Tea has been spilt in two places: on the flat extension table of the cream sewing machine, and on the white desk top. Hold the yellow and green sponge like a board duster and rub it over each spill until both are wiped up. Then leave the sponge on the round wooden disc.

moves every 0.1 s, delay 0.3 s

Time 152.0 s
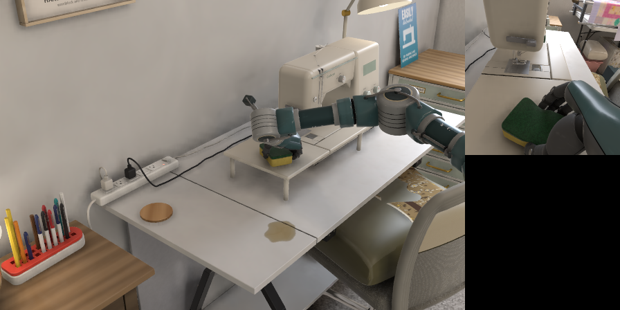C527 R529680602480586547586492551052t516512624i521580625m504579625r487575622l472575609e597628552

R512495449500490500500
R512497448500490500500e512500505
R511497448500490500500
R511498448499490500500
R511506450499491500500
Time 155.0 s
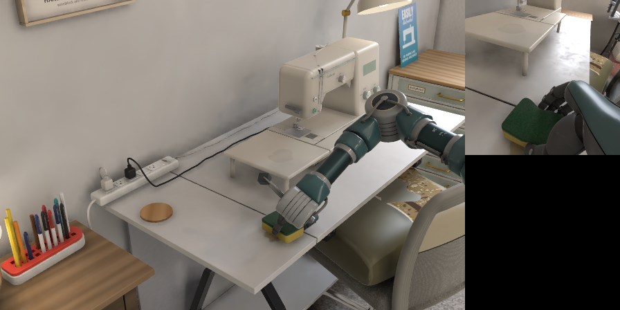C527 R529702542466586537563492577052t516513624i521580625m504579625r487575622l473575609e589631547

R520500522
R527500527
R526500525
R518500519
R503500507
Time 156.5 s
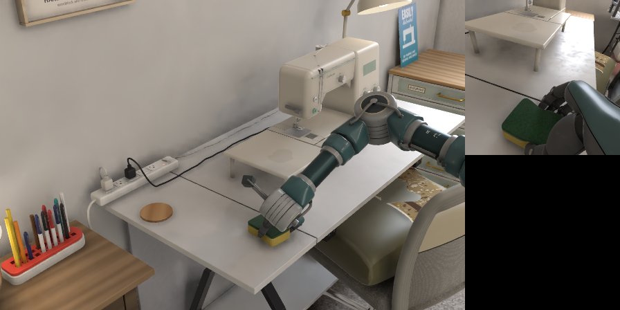C527 R521701541465586537563492577052t516512624i521580625m504579625r487575622l473575609e583629543

R463480514500485501500
R462489513501485501500
R465500513501485501500
R477504508501490500500
hold
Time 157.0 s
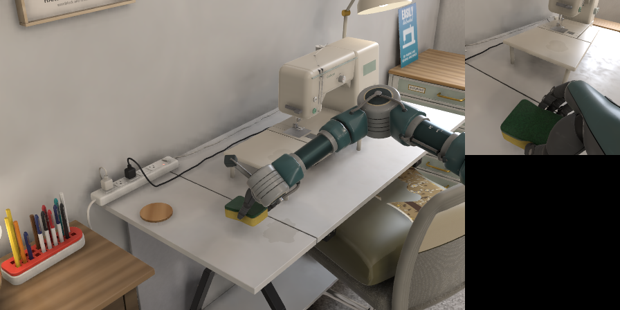C527 R506690546459587528546493588052t516512624i521580625m504579625r487575622l473575609e584625543

hold
R502499499500500501500
hold
R492500503500496501500
R475500509502490502500
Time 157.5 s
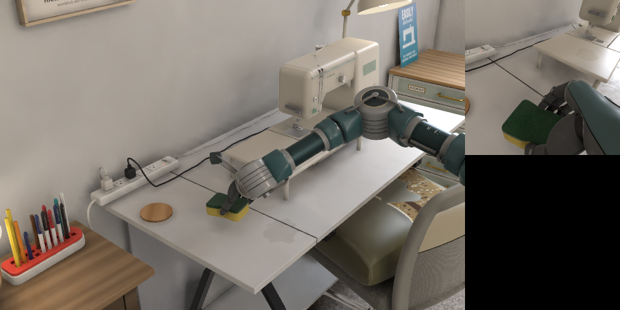C527 R496690550455586523533492594052t516512624i521580625m504579625r487575622l473575609e583626542

R461499514503485503500
R456498515503483504500e488502490
R456497516503482504500
R456497516503482504500
R457498516504483504500
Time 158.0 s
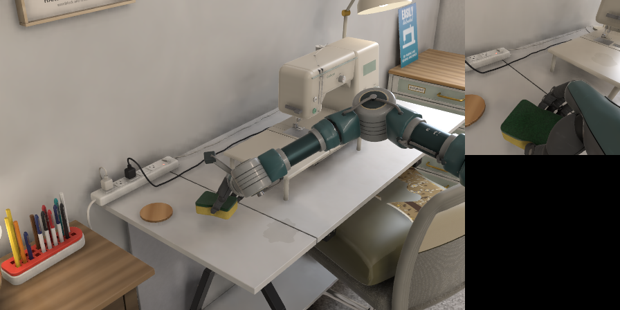C527 R486690553451585519522491597052t516512624i521580625m504579625r487575622l473575609e581627541

R456498516504483504500
R458498515503482504500
R461499514503482504500
R470506511503486504500
R482519506
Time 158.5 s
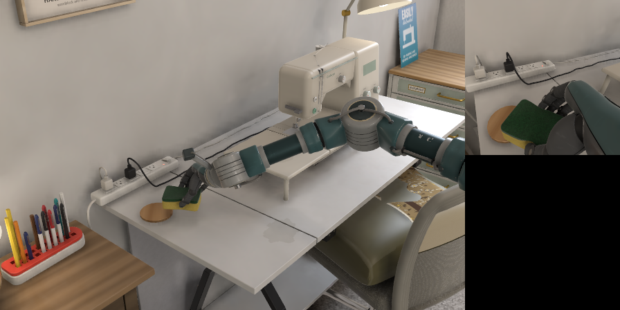C527 R463690562442581507493486599052t516512624i521580625m504579625r487575622l473575609e573631535

R493524502
R499519500
R502509499
hold
hold
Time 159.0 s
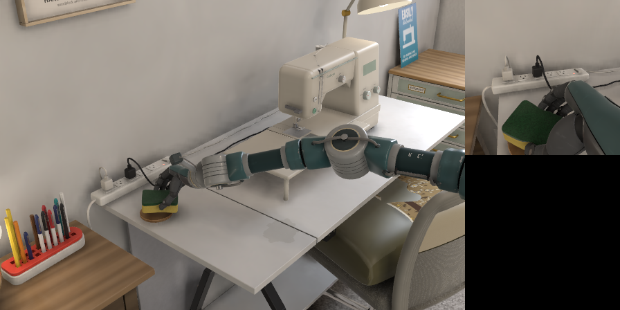C527 R449696567439579498475483595052t516512624i521580625m504579625r487575622l473575609e564643524

hold
hold
Rm500499500
Rt499499501i500503501m500504501r500504500l500506500
Rt499490501i500512501m500513501r500515500l499516499
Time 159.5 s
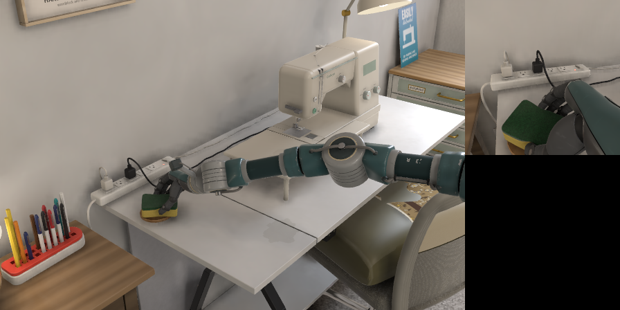C527 R449699567438579499475482595052t516512624i521580625m504579625r487575622l473575609e563645522

Rt499485500i500515500m500518500r500519500l500522496
R503498499t500486499i500514499r500517499
Rt500492499r500510499
hold
R503498498l500501500
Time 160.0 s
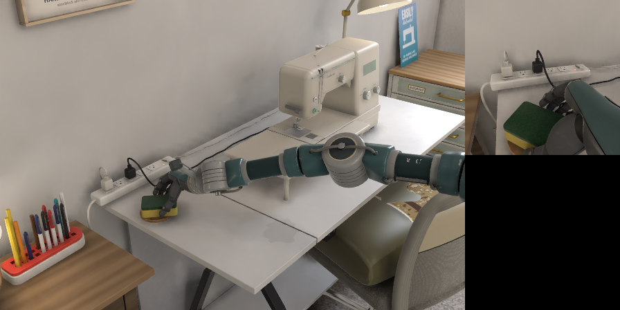C527 R449699567438579499475482595073t515503625i521591626m504591626r487589622l472591608e563645522

hold
R503497498m500501500
R503495498
R506482497
R510468495
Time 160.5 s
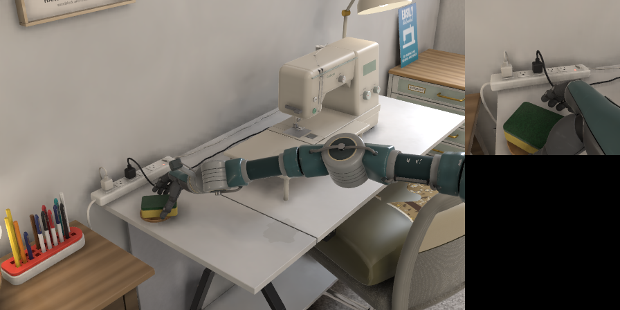C527 R449699567438579499475482595088t515495624i521599625m504598626r487599622l472599605e563645521

R520457491
R528455486
R534454484
R533457484
R523471488
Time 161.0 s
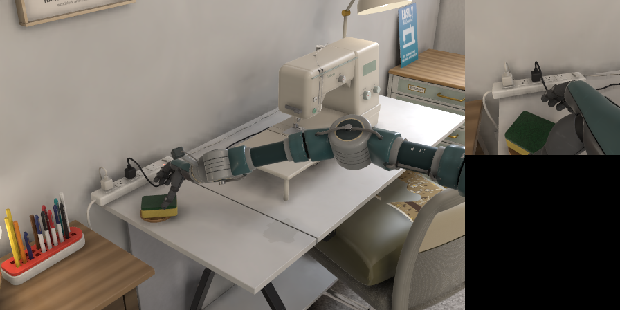C527 R452688566438579499475482595089t515495624i521599625m504599626r487599622l472599605e569635530

hold
R501499498
hold
hold
hold
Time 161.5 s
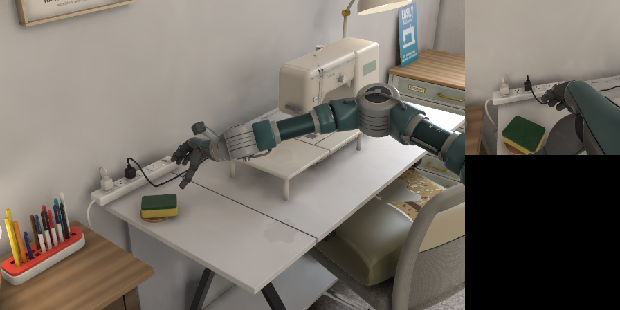C527 R465671560438578499475482595089t515495624i521599625m504599626r487599622l472599605e583624542

hold
R502499499
R503499499
hold
hold
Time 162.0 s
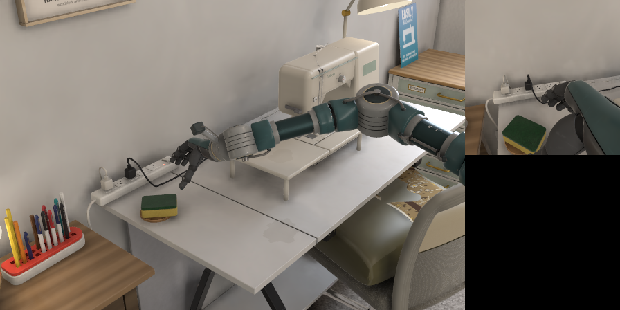C527 R464672560438579499475482595089t515495624i521599625m504599626r487599622l472599605e583624542

hold
hold
hold
hold
hold
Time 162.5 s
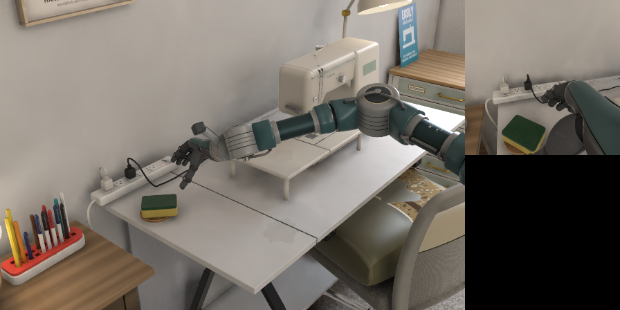C527 R465672560438579499475482595089t515495624i521599625m504599626r487599622l472599605e583624542

hold
hold
hold
hold
hold
